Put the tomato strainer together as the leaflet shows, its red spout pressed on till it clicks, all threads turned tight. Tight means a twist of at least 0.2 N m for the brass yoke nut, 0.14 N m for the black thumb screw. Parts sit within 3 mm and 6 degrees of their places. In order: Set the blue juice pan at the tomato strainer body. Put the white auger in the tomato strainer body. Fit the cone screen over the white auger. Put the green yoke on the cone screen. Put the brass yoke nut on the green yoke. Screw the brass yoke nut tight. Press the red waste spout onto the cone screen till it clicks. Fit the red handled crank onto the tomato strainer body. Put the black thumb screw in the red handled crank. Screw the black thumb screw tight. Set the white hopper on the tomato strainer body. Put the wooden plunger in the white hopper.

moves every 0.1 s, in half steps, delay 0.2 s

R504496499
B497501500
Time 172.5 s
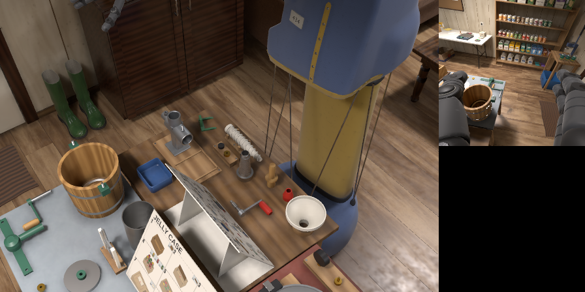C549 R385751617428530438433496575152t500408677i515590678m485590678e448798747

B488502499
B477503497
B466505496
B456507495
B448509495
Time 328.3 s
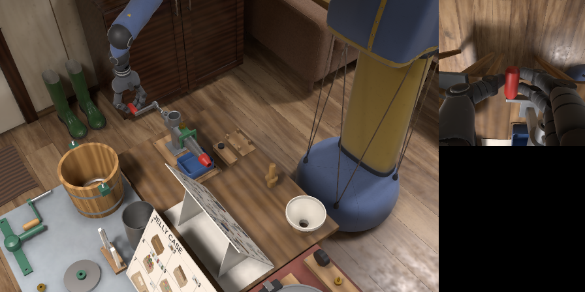C549 R401866620502600497580500559019t500479676i515521677m485520678e466736699

R513496487
R510494488
hold
hold
R504496501
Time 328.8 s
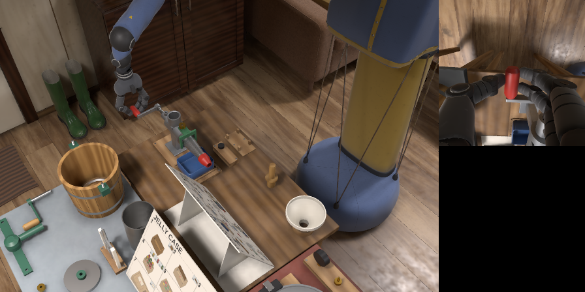C549 R403866617503600497580500559019t500479676i515521677m485520678e466736698

hold
R506496499
R512494489
R520494477
R523494472
R523496472
R519496479
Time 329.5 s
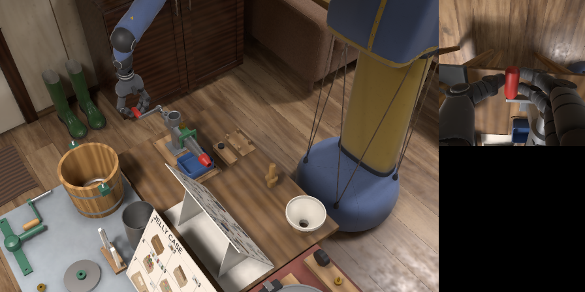C549 R406866613503600497580500559019t500479676i515521677m485520678e466737696

R514496485
R510494488
R509494489
R509494494
hold
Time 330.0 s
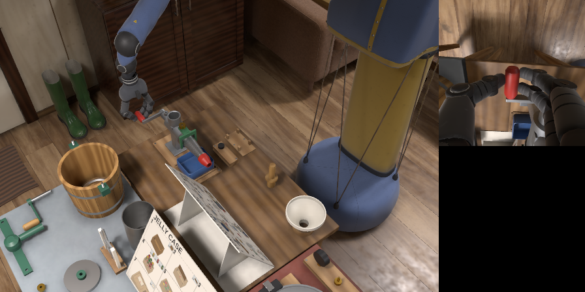C549 R409866608503600497580500559019t500479676i515521677m485520678e466737693

hold
R503496499
R503498499
R504512501499502504500t500525490i500479491m500478491
R508528503499504509500t500523490i500480491m500479491
R511540505498502511500t500523490i500482492m500480492
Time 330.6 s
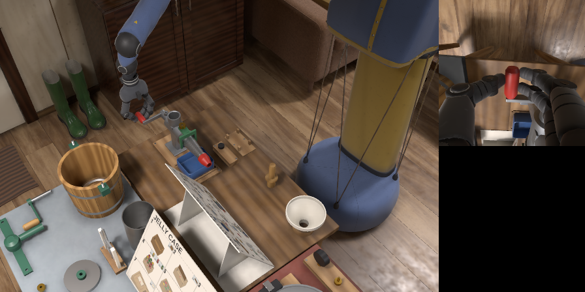C549 R409867608502600497581500559020t500479676i515521677m485520678e466738694

R511544505496500509500t500523490i500485494m500483494
R514550507493500510500t500525489i500487496
R522556514492502512500t500528487i500485495m500483494e497532534
R533556522491502513500m500482494e500526550
R542544527488500514500t500523489i500483494
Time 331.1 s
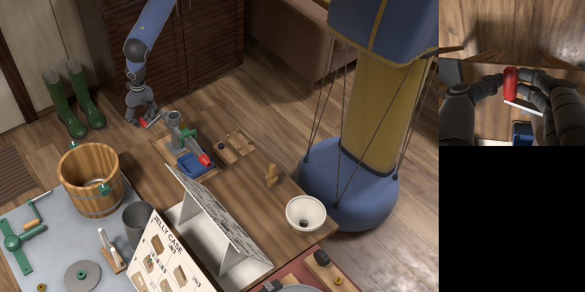C549 R412879609494600495581508558017t500478676i515519675m485518677e466744700

R555532533488500514500t500517493i500488496
R558514536488500514500t500510496i500494498m500494498
R555502533491500511500t500507497i500501501m500499500
R545492527492500509500t500505497i500505502m500503501
R526488515t500502499i500506502m500503501
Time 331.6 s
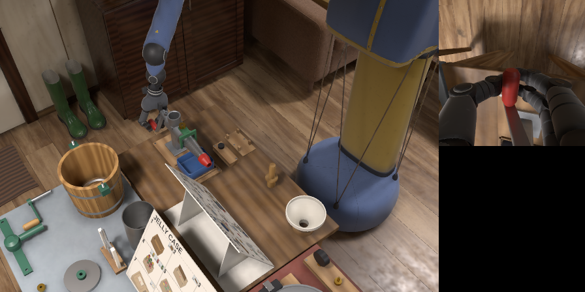C549 R422892617483598487580522556002t500485675i515509673m485508675e466748718

R511490502498498503500t500499500i500504501m500502500
Rt500498501i500503501m500501500
R501494498500500500500t500497501
hold
Rt500501500m500499500
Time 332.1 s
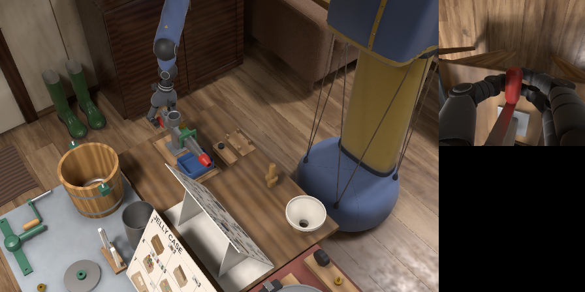C549 R427891619479596484578526556012t500483675i515518677m485517677e467748723

Rt500501500m500501500
Rt500500499i500502500m500502500
Rt500497500i500503500m500503500
Rt500496500i500504500m500504500
Rt500489501i500511501m500511500
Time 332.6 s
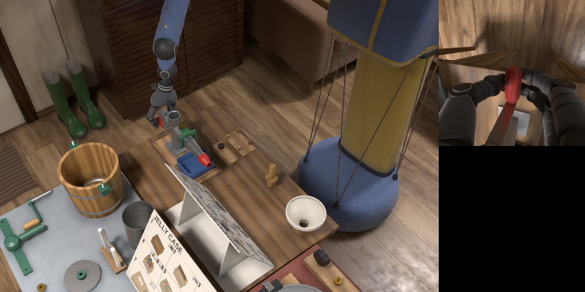C549 R426891619479596484579526556015t500482675i515520677m485519678e467748723

Rt500489501
Ri500506501
hold
R504494501
R507472507t500499500
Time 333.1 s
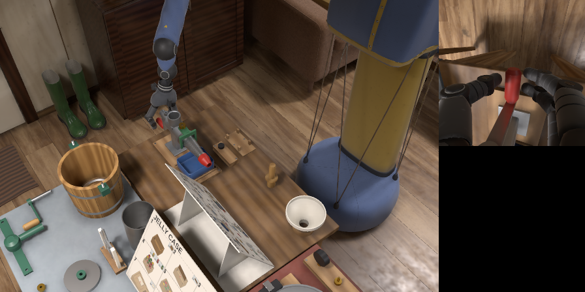C549 R426891619479596484579526556038t500469676i515530678m485530678e467748723

R510448511
R504430505
R495422497e498462506
R481422485
R475428476
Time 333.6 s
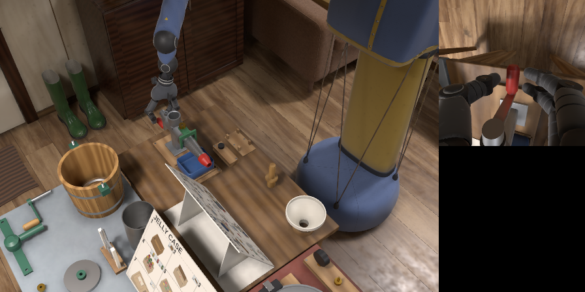C549 R427880621479596484578527556040t500468677i515530678m485531678e467741728

R479440474
R487454480
R499474483
R508488484
R509496489
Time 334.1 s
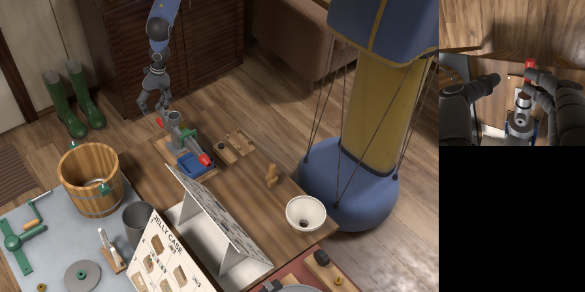C549 R422864616479596484579526556040t500468677i515530678m485531678e467735725

hold
hold
hold
R499478504t500501500m500499500
R498458513
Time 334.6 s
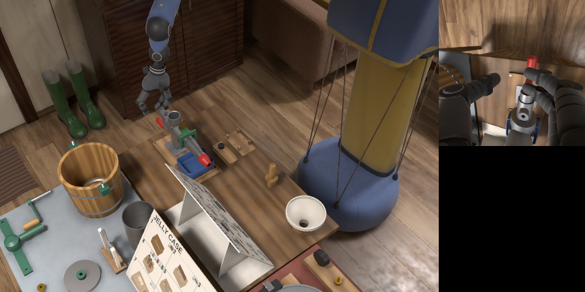C549 R422864614479597484578526556040t500468677i515530678m485531678e467735724

R522446514e505474525
R556450510
R585466501
R603488496
R609500490
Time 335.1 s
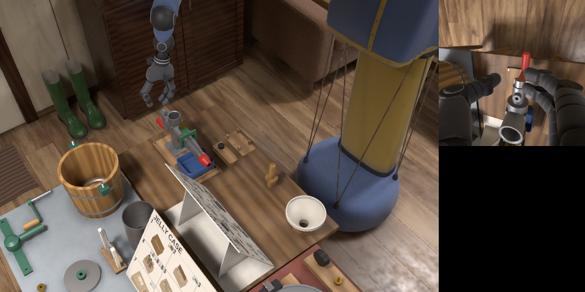C549 R432853617479596484578527556038t500469677i515530678m485530678e468730730

R610506486502500497500e497502483
R609514476504500493500e493502460
R605520468505500492500e491508441
R598530459507500493500e490514431
R589534451507500490500e491520422
